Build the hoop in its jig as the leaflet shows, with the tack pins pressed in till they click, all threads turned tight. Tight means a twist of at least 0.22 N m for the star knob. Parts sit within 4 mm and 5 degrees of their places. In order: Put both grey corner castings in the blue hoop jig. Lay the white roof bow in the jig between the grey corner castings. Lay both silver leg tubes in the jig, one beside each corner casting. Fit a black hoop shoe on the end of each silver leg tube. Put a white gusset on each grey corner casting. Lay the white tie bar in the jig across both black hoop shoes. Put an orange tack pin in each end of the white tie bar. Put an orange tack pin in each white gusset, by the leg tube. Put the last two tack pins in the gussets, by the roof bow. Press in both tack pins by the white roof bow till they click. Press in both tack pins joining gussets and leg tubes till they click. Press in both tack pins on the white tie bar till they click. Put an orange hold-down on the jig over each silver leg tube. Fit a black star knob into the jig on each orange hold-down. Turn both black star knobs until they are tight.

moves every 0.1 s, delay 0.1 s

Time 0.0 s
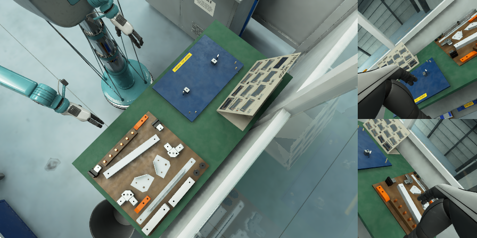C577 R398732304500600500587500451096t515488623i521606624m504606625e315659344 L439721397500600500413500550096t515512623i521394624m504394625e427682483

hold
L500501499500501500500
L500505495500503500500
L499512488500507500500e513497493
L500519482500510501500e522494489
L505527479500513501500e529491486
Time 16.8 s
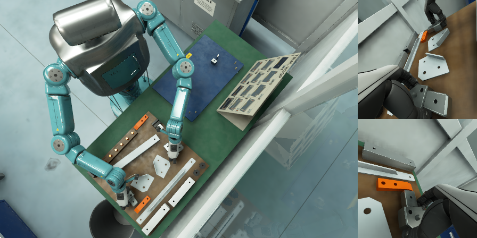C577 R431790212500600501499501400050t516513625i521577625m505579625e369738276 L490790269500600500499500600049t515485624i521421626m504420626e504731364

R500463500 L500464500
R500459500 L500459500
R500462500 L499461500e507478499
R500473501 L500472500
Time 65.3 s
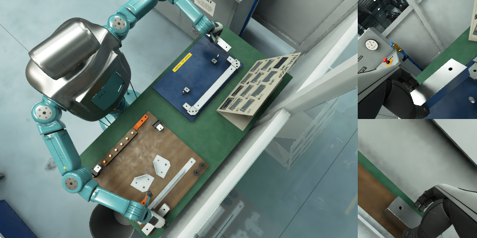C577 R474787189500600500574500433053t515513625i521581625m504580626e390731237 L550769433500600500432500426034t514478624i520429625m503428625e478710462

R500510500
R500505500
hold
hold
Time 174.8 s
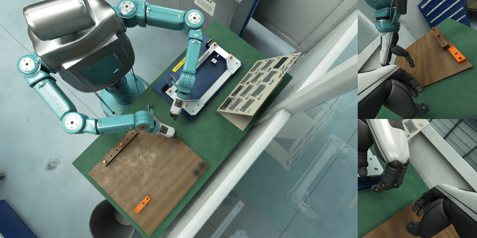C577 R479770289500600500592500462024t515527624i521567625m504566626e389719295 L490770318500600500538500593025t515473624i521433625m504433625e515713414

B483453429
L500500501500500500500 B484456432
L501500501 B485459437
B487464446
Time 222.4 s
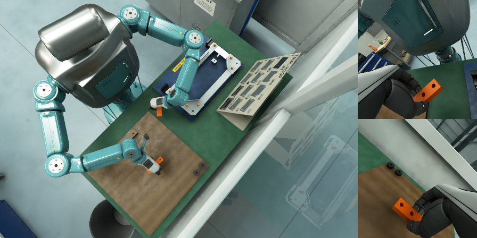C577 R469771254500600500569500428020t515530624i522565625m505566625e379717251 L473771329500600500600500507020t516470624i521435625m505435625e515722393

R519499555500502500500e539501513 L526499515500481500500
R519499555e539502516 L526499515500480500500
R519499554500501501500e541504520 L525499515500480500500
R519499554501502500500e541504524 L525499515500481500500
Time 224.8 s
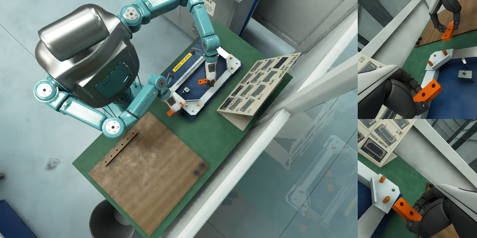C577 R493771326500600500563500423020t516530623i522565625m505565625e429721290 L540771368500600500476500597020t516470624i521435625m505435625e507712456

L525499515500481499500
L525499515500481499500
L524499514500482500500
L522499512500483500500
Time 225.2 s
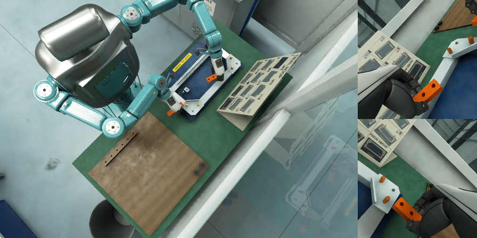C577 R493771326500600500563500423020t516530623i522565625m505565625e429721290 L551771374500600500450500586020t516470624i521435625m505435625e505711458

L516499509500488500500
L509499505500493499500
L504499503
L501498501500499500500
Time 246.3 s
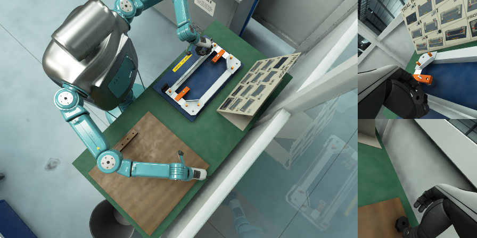C577 R522778242500600500598500479049t515515625i521579625m504579626e427721255 L533770409500600500402500481027t516474624i522433625m504432625e490719476

R501515500500509500500
R500522500500509500500
R500525500500506500500
R500523500
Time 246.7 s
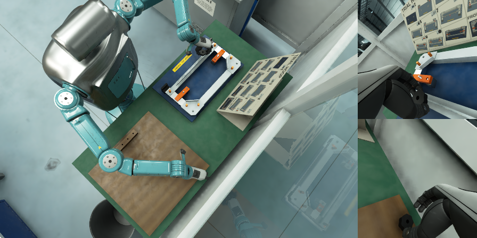C577 R523784242500600500595500467049t515515625i521579625m504579626e428723256 L533770409500600500402500481027t516474624i522433625m504432625e490719476

R500517500
R500510500
R500505500
hold
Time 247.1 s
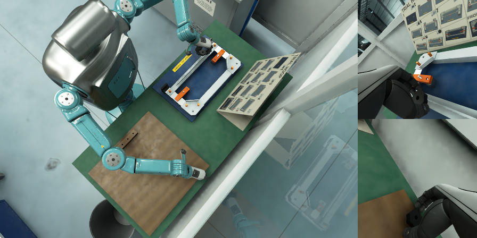C577 R523791242500600500594500466049t515515625i521579625m504579626e429727258 L533770409500600500402500481027t516474624i522433625m504432625e490719476

hold
Rt500504500i500497500m500497500
Rt500509500i500492500m500491500
Rt500513500i500488500m500487500
Rt500512500i500488500m500487500
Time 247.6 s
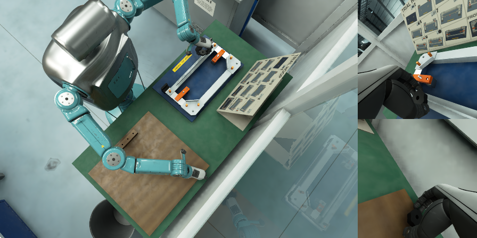C577 R523792242500600500594500466042t515518625i521575625m504575626e430727259 L533770409500600500402500481027t516474624i522433625m504432625e490719476

Rt500503499i500498499m500498499
Rt501512497i500495498m500497498
Rt502523492i499489496m501495496
Rt502526491i499485496m501491497
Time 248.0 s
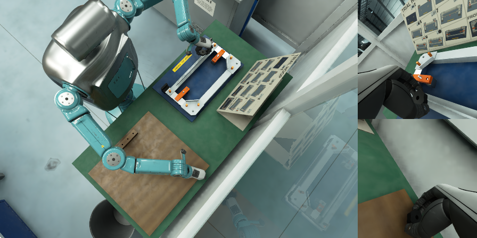C577 R523792242500600500594500466029t516524625i521569625m504569626e430727259 L533770409500600500402500481027t516474624i522433625m504432625e490719476

R500499500
R500493501500499500500t501521493i499484496m500490497
R499485504500497500500t500515496i499487497m500491497
R497472510500493500500e491485489
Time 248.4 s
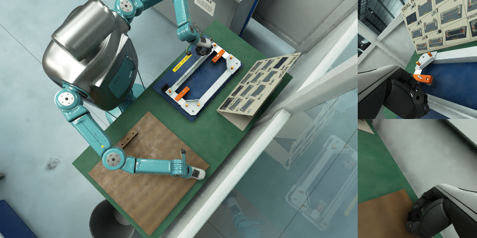C577 R523790243500600500594500467027t516527624i521568625m504569625e429726257 L533770409500600500402500481027t516474624i522433625m504432625e490719476

R494462517500488500500t500517496e488480486
R493459522500484500500t500519495
R492465525501481500500t500522493i500487496m501492497
R491478526501480500500t500525492i500485496m501491497
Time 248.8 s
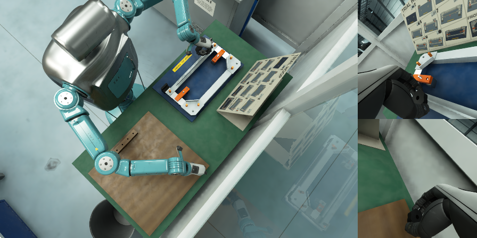C577 R521776249500600500598499481027t516526624i521567625m504568625e425720253 L533770409500600500402500481027t516474624i522433625m504432625e490719476

R491489527500480501500t501526491i499484495m501490497
R492496527500480501500
R492499527501480500500
R491501527501481500500t501523493i499486496m500491497
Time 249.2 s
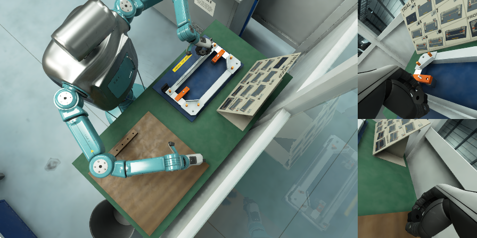C577 R517770260500600500599500511026t516526624i521567625m504568625e422718251 L533770409500600500402500481027t516474624i522433625m504432625e490719476

R492500526500481500500t500517495i500490497m500492497
R492500527500480500500
R492500527501480501500
R491500527501481501500t500518495e504500502
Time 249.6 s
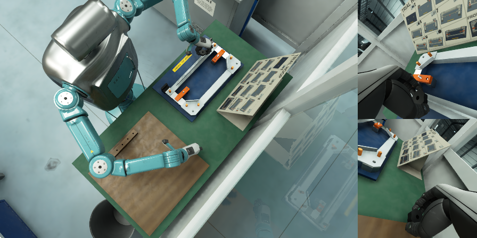C577 R513770272501600500592500539027t516526624i521567625m503568625e421720251 L533770409500600500402500481027t516474624i522433625m504432625e490719476

R492500526500481500500t500519494i499489497
R492500526500480500500t500518495i499490497
R492500527500480500500
R492500527500481500500
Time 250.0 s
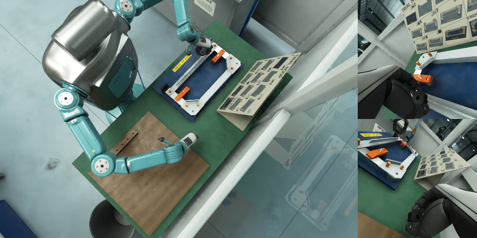C577 R510770283500600500577500564027t516526624i521567625m503568625e423721252 L533770409500600500402500481027t516474624i522433625m504432625e490719476

R491500527500481501500
R491500526500481501500
R492500526501481500500
R492500527501480500500
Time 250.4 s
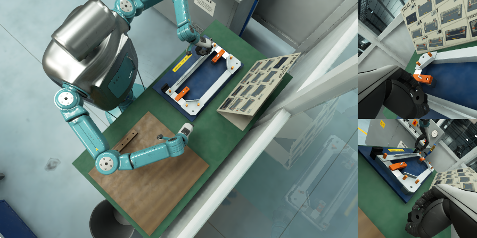C577 R506770294500600500556501583027t516526624i521567625m503568625e426723255 L533770409500600500402500481027t516474624i522433625m504432625e490719476

R492500527500480500500
R492500526500481500500e513499510
R492500526500481501500e514498511
R492500526500480501500
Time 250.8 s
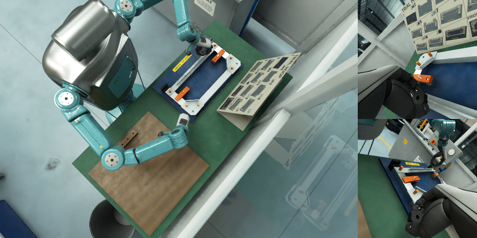C577 R502770306500600500529500596027t516526624i521567625m503568625e431724259 L533770409500600500402500481027t516474624i522433625m504432625e490719476

R492500527500480500500
R492500527500481500500
R491500527500481500500
R491500526500481500500
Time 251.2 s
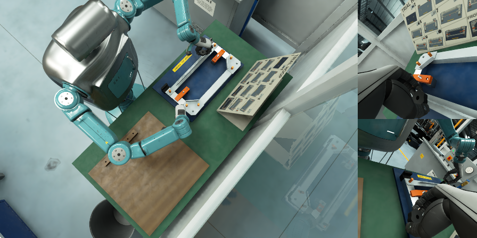C577 R499770317500600500500500600027t516526624i521567625m503568625e438724265 L533770409500600500402500481027t516474624i522433625m504432625e490719476

R492500526500481500500
R492500527500481501500
R492500527500480501500
R492500527500480500500e515496521
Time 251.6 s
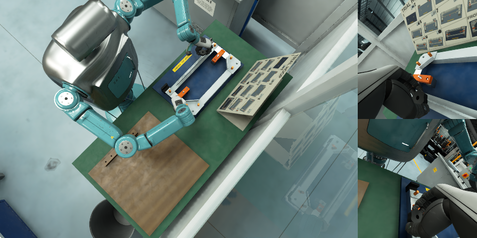C577 R495770329500600500472500596027t516526624i521567625m503568625e444725273 L533770409500600500402500481027t516474624i522433625m504432625e490719476

R492500526500481500500 Le500497501
R492499525500482500500
R492499523500484500500t499518495
R495500517500488500500
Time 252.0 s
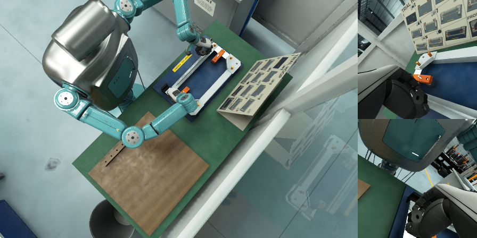C577 R491770341500600500443500582027t516526624i521567625m503568625e451723284 L533770409500600500402500481027t516474624i522433625m504432625e490718476

R497500510500493500500
R498500504500496500500
hold
hold
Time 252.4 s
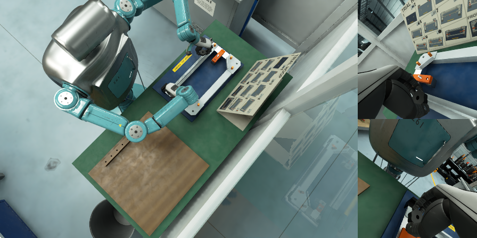C577 R490770345500600500436500576027t515526624i521567625m503568625e453723287 L533770409500600500402500481027t516474624i522433625m504432625e491718476

B500501499
B502509493
B506523483
B510538473
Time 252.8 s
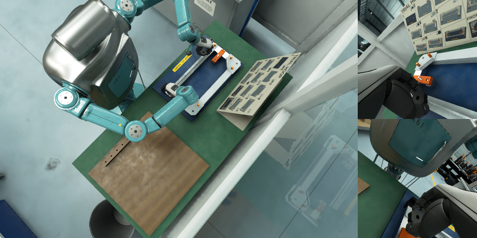C577 R491770345500600500437500577027t515526624i521567625m503568625e453723288 L535770409500600501402500482027t516474624i522433625m504432625e492718476

B512547466
B513549464
Lt500481495m501507498 B512544467
B509533475
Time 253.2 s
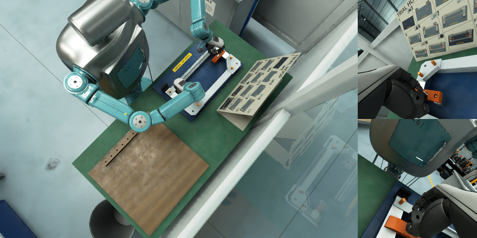C577 R502770352500600500446500584027t515526624i521567625m503568625e458723300 L554770410500600500400500494027t515474624i522433625m504432625e520718482

B504518486
hold
hold
hold
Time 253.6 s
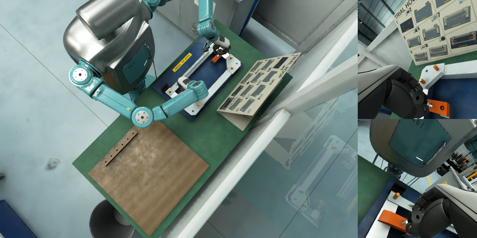C577 R504770353500600500448500585027t515526624i521567625m503568625e459723302 L557770410500600500400500496028t514475624i522433625m504431625e526718482

hold
hold
hold
R500500500
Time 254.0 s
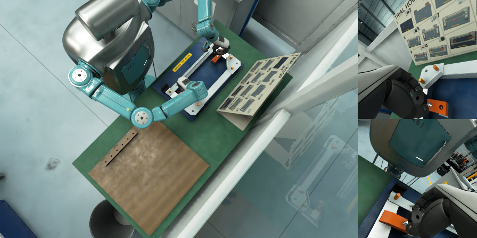C577 R504770353500600500448500585027t515526624i521567625m503568625e459723302 L557770410500600500400500496028t514475624i522433625m504431625e525718482

hold
Lt502480495
hold
R500501500 L500501500
R500505499 L500505501
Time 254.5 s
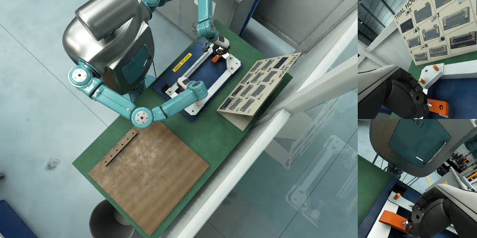C577 R504770353500600500448500585027t515526624i521567625m503568625e459723302 L557770410500600500400500496028t514475624i522433625m504431625e525718482

R500509499 L499509502
R500507499 L499507501
hold
R500500500 L500500500t503480494
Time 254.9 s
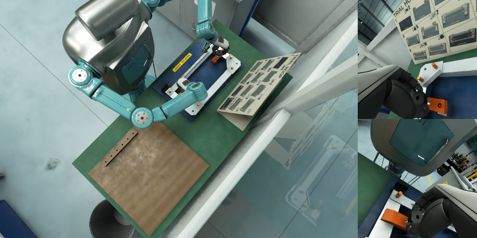C577 R504773353500600500448500585027t515526624i521567625m503568625e458725302 L557773410500600500400500496028t514475624i522433625m504431625e525719483

hold
hold
R500503500500500499500 L501503500499499500500
R500506499 L501506499
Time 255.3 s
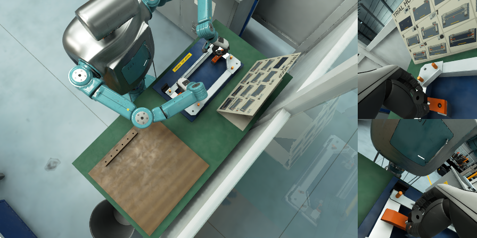C577 R504773353500600500448500585027t515526624i521567625m503568625e458725302 L557773410500600500400500496027t515474624i522433625m504431625e525719483

R500509499 L500509499500500499500
R500510500 L500510500
R500509501 L500509500
R500508500 L500508500
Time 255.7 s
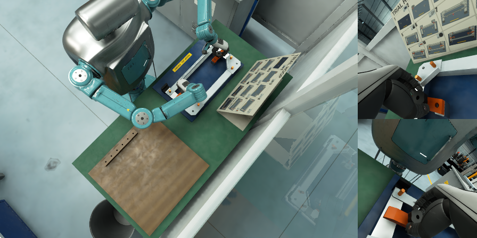C577 R504776353500600500448500585027t515526624i521567625m503568625e458727302 L557776410501600500400501496027t516475624i522433625m504432625e525720482

Rt501521494i499489497m501492498 Lt502478493i498514496
Rt501524493i499488497m501491498 Lt502475492i498516496m500508498
Rt502527491i499486496m501491497 Lt502473491i498518495m500509498
hold
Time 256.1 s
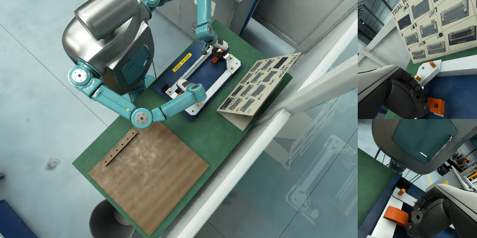C577 R504777353501600500448500585026t515525624i521566624m504567625e458727302 L557776410502600499400501496027t516474624i521432626m504432624e525720482

hold
R501504500 L500503501m501509497
R501501500 L500500501
R501495500 L500495501
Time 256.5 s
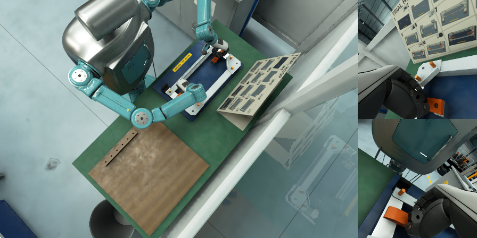C577 R504776353501600500448500585026t515526624i521566625m504568624e458727302 L557776410501600500400501496027t517474624i521432626m504432624e525720482

R500490500500500500500 L499490501
R500488501t501523493i499488496m501491497 L499488500t500476493i500517495m501508498
R499492500t500518495i499491497m501493498 L500491500t499481494i500513496m501506498
R500496500
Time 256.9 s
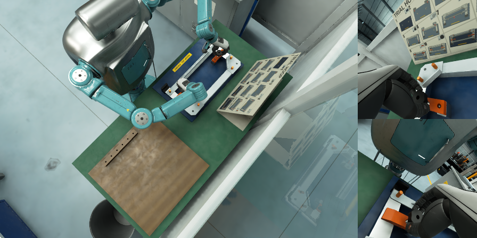C577 R504773353501600500448500585026t515526624i521567625m504568625e458726302 L557773410501600500400501496027t516474624i521432626m504432625e525719483

hold
Lt500481495
hold
hold
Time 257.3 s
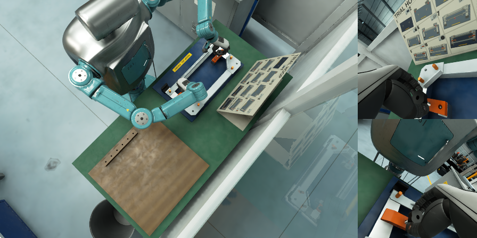C577 R504772353501600500448500585027t515526624i521567625m504568625e458725302 L557772410501600500400501496028t515474624i521433626m504431625e525719483

hold
hold
L499500499
hold
L500500500
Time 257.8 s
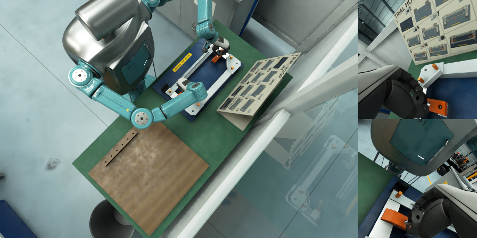C577 R504772353501600500448500585027t515526624i521567625m504568625e458725302 L557772410501600500400501496028t514475624i521433625m504431625e525719482

hold
hold
R500503500 L500503500500500501500
R500507500 L499507500
R500511500 L499510500
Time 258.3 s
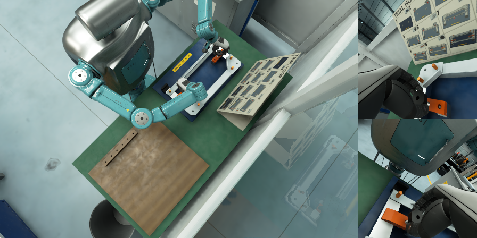C577 R504773353501600500448500585027t515526624i521567625m504568625e458725302 L557773410500600500400500496028t514475624i521433625m504431625e525719482

R499512500 L500511500
R499511500 L500511500
R500508500 L500509500t502480495m500507498
R501508500t501521494i500489497m501492498 Lt503477493i499514496m500508498
